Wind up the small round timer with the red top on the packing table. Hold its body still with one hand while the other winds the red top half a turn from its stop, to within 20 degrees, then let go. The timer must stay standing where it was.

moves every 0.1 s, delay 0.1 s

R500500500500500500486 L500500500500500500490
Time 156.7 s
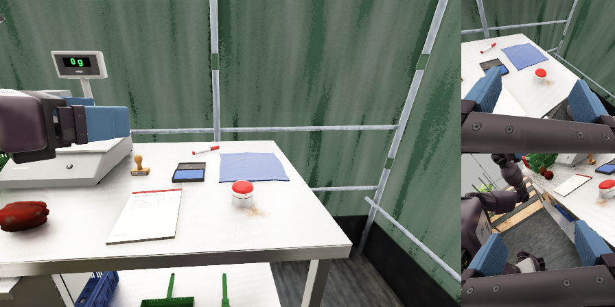C523 R579527294403515518522526594094e644586232 L459512323559515579580502440094e391582279

R497501505500499499500 L503502504500502501500
R492502512501498497500 L507505509499504502500
R484505524502496495500 L514510518498508504500
R477507536503493493500 L520514527497511506500
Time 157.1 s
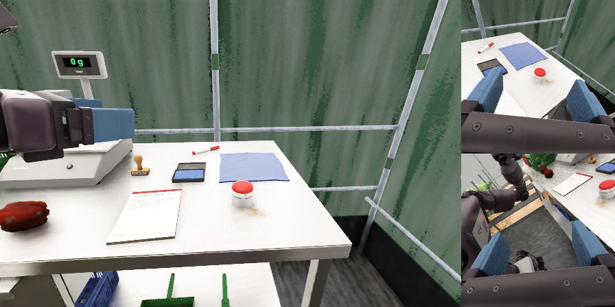C523 R577527297403517517521525595081e644584235 L461514326562517577578503437084e391582280

R472509543504492491500 L524518532496514507500
R470510546505492490500 L525519533496515507500
R470510545505492490500 L525520532497515507500
R470510545504492491500 L525520532497515508500
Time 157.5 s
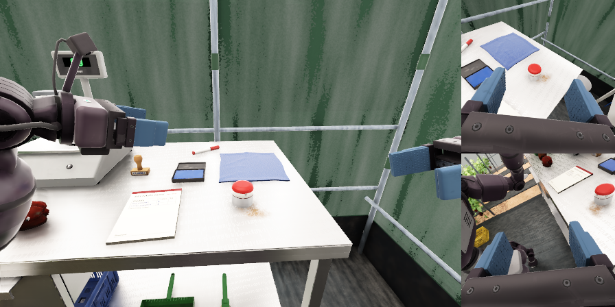C523 R565531315404529506512517598080e645575253 L471521339573527562563506423084e395581283

R470511545504492491500 L525522532496515508500e519494516
R470511544504492490500e476485552 L524522531496514508500e521494517
R470511544504492490500 L525523530497514507500
R469512544504492490500 L524524529497515507500
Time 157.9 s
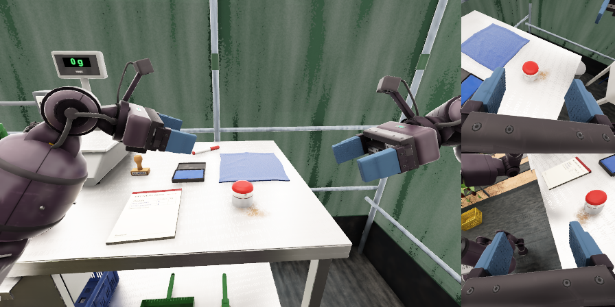C523 R553535333409541497501511599080e638567274 L481530352581539544545508411084e403578290

R468512544505491490500 L524525529497515508500
R468512543505491491500 L524525528496514508500
R468513543504492491500 L524527527496514508500
R468515542504492490500 L523528526496514508500
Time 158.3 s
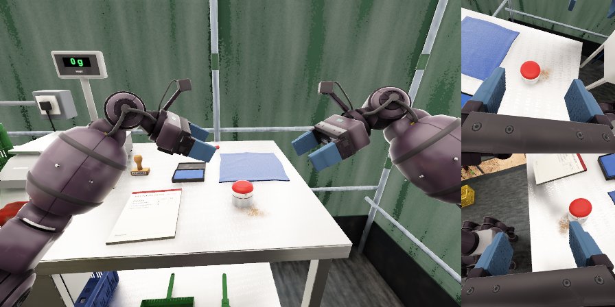C523 R540540351416553488489505599080e623562293 L492541364584550524523507403084e412573297

R467516542505492490500 L522529525497514508500
R466516541505491490500 L522529524497514507500
R468516537504492491500 L521529522497514507500
R471515533504493492500 L519526519497512507500
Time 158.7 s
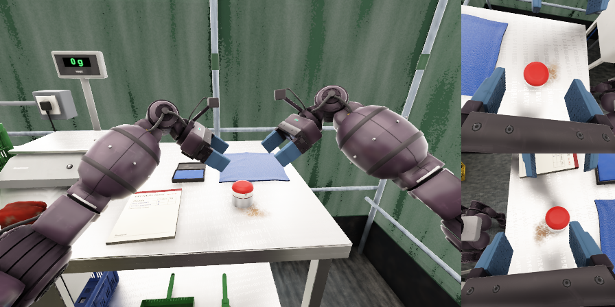C523 R527547368427565482478502597080e604555308 L501553374581559503502503400084e424566304

R478512525503495494500 L514521514498509505500
R485508516502497496500 L509514509499506503500
R492505508501498497500 L504508504500503502500
R496502503
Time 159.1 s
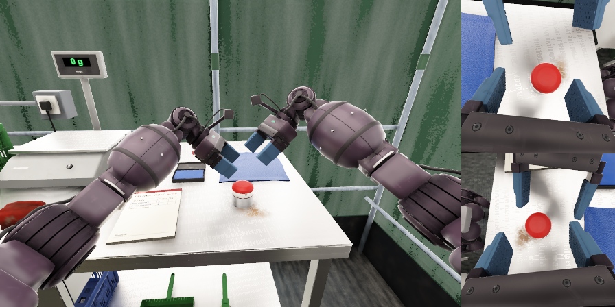C523 R519551377433571479471501596080e590549315 L506561379577564491489500401084e435560309

hold
L500500500
hold
hold
R498503497 L499503497500500501500
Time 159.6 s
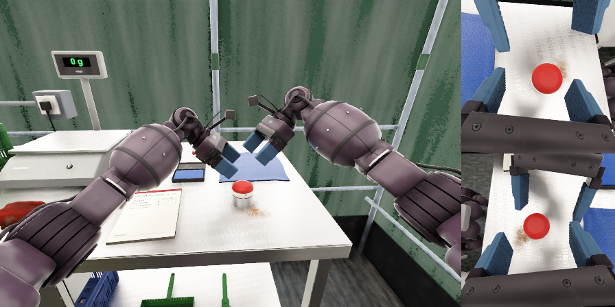C523 R518551377434572479471501596080e588549316 L507561379576564492489500401084e436559309

R495506493 L498507493500500502500
R493512490 L497513490500500503500
R492517489 L498517489500500503500e494517494
R492522490 L499523490500500502500e496519493
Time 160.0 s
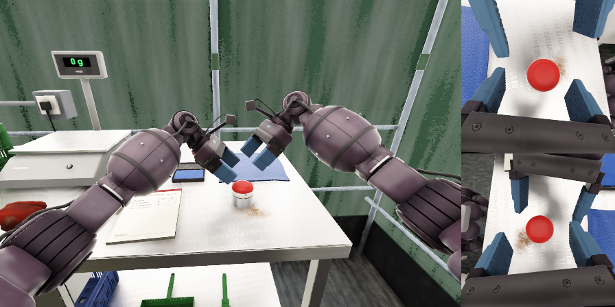C523 R516555374434572479471500596080e589551315 L506565376574567492489500401084e434562308

R492526492500500501492 L501528492500500502490
R493526495 L502528495
R495526497500500500500 L503526497
R497520500 L503520499
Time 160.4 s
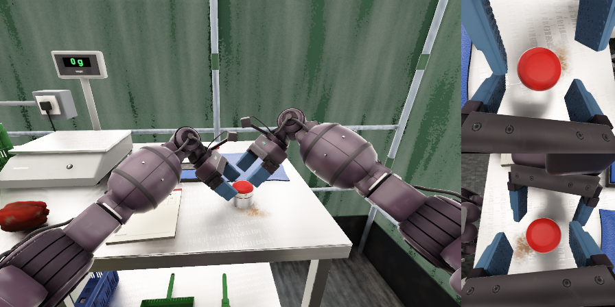C523 R513565372433572480471500596080e590558313 L506576373573568492489500401079e432569305

R497514500 L502514500
L501507500
hold
hold
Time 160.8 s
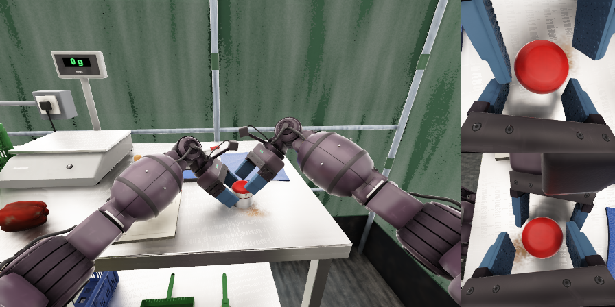C523 R512570371433572480471500596072e590561312 L507581373573568492489500401074e433572304

hold
R500501500
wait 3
R498503501500500500495 L502503500500500500494
R496506501 L504507500
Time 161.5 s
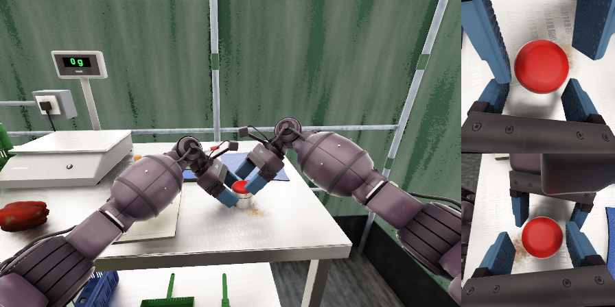C523 R512570371433572480471500596072e590561312 L507581373573568492489500401074e433572304

R496507501 L505508500
R497506501 L503506501
L502503501
R499502500 L501502500
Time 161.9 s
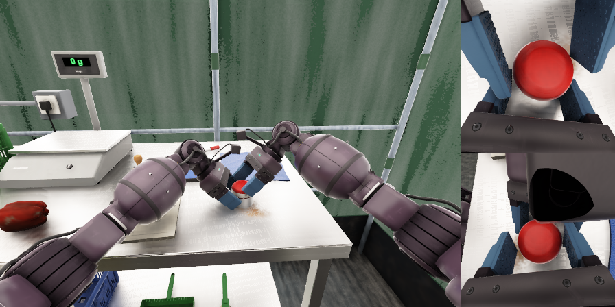C523 R510572372433572479471500596067e589562312 L509583373573568492489500401068e434572303

hold
R500501500500500500485 L500501500500500500488
hold
hold
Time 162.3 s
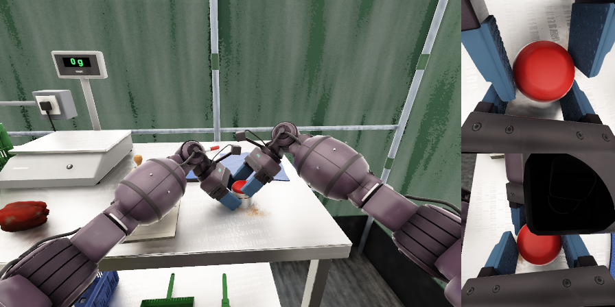C523 R510573372433572480471500596061e589562312 L509584373573568492489500401068e434573303

hold
hold
hold
R500500500500501500500
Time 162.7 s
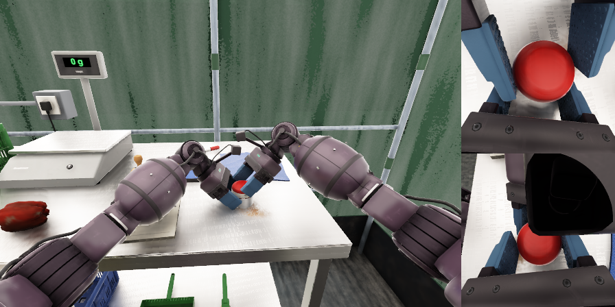C523 R510573372433572480471500596060e589562312 L509584373573568492489500401061e434573304

R500500501500508500500
R500500501500515500500
R500500501500519500500
R500500501500520500500e514509491
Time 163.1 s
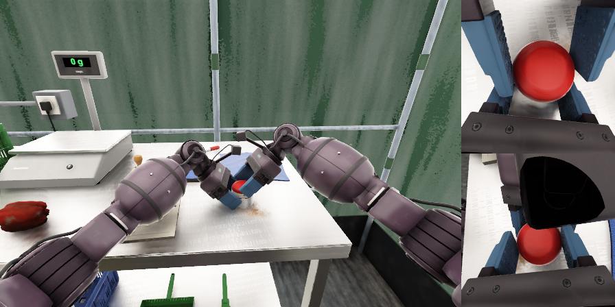C523 R510573372431572489484500599060e591564311 L509584373572568491488500401061e434572304

R500500501500520500500
R500500501500520500500
R500500501500520500500
R500500501500520500500
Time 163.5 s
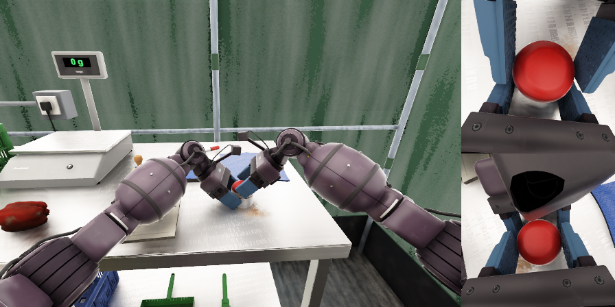C523 R510573373431572509513500599060e597567308 L509584374573568491488500401061e434572304

R500500501500519500500
R500500501500519500500
R500500501500518500500
R500500501500516500510
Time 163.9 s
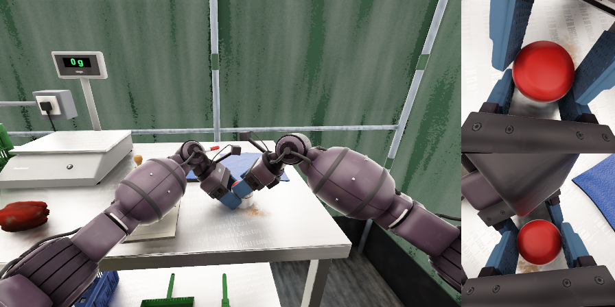C523 R510573373436572527539500592060e601567306 L509584374573568491488500401061e434572304

R500500501500509500507
R500500500
R500500500500501500500
hold
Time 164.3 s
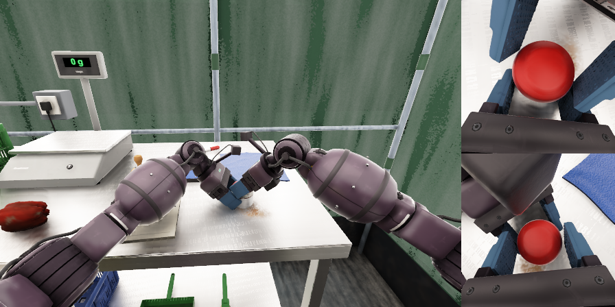C523 R510573373439572534549500587069e602568305 L509584374573568492489500401061e434572304

hold
R500500500500499500500
R500500500500492500500
R500500500500485500500
R500500500500481500500
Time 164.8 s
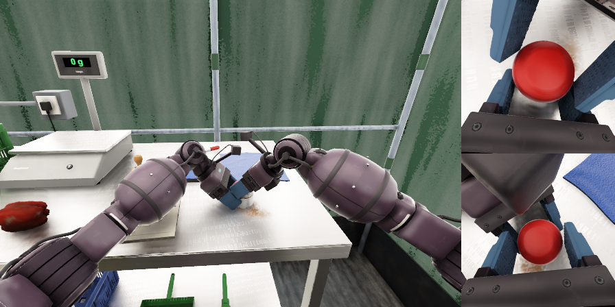C523 R510573373438572532546500589067e602568305 L509584374573568492489500401061e434572304

R499500499500481500500
R500500499500481500500
R500500499500480500500
R500500500500480500500
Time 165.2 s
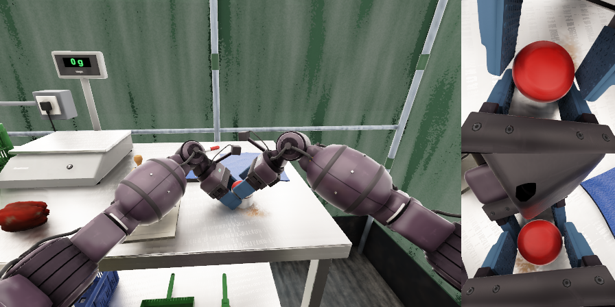C523 R510573373432572514520500598067e599566307 L509584374573568492489500401061e434573304

R499500499500481500500
R500501499500481500500
R500500499500481500500
R500500499500482500500
